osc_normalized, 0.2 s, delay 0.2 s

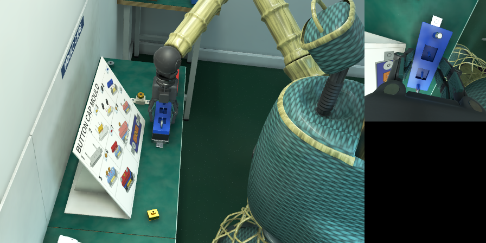R 540 0 63, -1 0 -100, -92 -39 1, 60. Camera 86 1070 1099, 25 -70 -67, -90 -42 10

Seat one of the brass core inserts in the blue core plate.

[0.003, 0.001, 0.056, 0.000, 0.000, 0.000, -0.21]
